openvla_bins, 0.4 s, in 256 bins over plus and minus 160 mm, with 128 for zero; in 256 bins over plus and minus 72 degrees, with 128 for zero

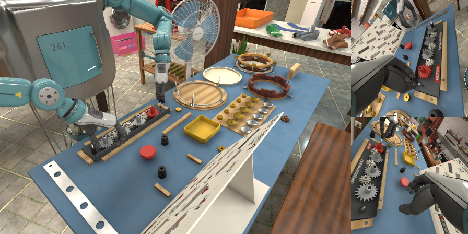R -205 77 645, -2 80 60, 96 -15 23, 44, tips 15 17 125, 24 76 126, 7 76 126. L -64 -90 909, -1 80 60, -9 -60 79, 6, tips 15 -36 124, 24 -58 125, 7 -56 125. Base. Camera 560, 1 -80 -60

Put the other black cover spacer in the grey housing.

95 162 91 128 107 112 118 128 128 128 128 128 128 128 128 128 128 128 128 128 128 128 0 129 129 129 128 128 128 128 128 128 128 128 128
